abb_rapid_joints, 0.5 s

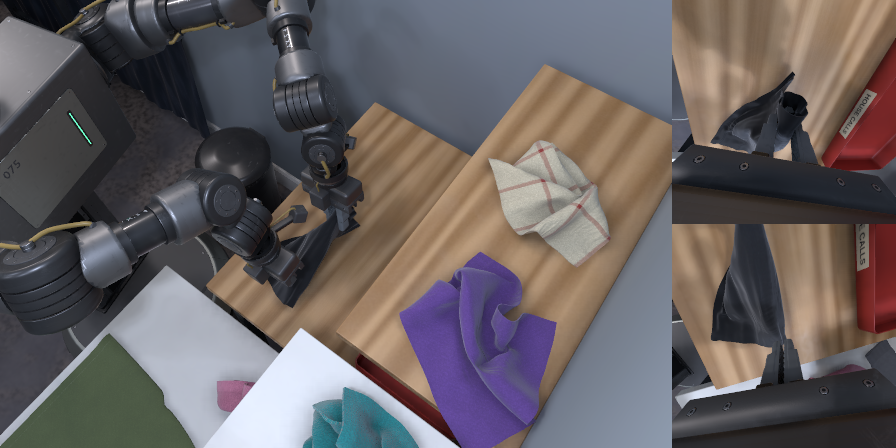R joints 115 -4 -113 81 -64 16 -82, 581 28 896, 21 8 -97, 96 -18 20, 3. L joints 112 25 -111 90 -66 15 55, 611 178 893, 17 -16 -97, 96 -19 20, 19. Torso joints 589. Base. Camera 857 -269 1842, -23 41 -88, 90 44 -3
T_ROB_R: MoveAbsJ [115.1,-3.8,-112.7,81.2,-63.6,16.4,-82.4], vmax, fine, tool0;
T_ROB_R: g_MoveTo 3.4;
T_ROB_L: MoveAbsJ [112.2,25.4,-111.0,90.2,-66.0,14.8,55.2], vmax, fine, tool0;
T_ROB_L: g_MoveTo 19.3;
Set_torso [589.2];
Set_base [0.0,0.0,0.0];

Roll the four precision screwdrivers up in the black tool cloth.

T_ROB_R: MoveAbsJ [113.8,-4.0,-113.3,76.3,-63.8,22.7,-86.1], vmax, fine, tool0;
T_ROB_R: g_MoveTo 51.1;
T_ROB_L: MoveAbsJ [108.4,22.2,-113.5,81.5,-66.6,19.4,49.9], vmax, fine, tool0;
T_ROB_L: g_MoveTo 18.4;
Set_base [-0.1,0.0,0.0];
